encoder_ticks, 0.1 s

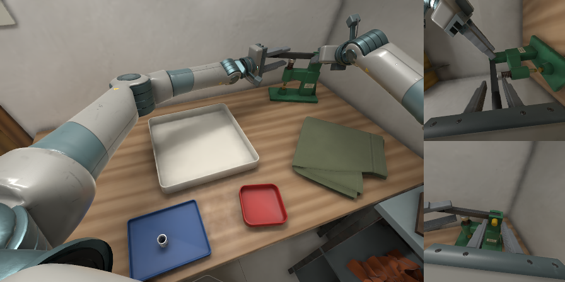R joints 81 17 -70 61 -133 47 32, 974 -73 189, 81 26 -52, 30 -95 0, 40. L joints 76 25 -83 62 -123 -6 -68, 956 61 191, 78 -62 0, 0 0 -100, 44. Torso joints 613. Base. Head 22 47. Camera 131 31 537, 63 26 -73, 38 -93 0
2973,2239,1248,2738,530,2587,2410,40,2913,2336,1099,2750,645,1978,1271,44,613,0,0,2048,2301,2583

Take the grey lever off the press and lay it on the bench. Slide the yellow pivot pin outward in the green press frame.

2973,2238,1248,2735,532,2586,2408,0,2915,2335,1095,2748,645,1975,1274,4,613,0,0,2048,2301,2583
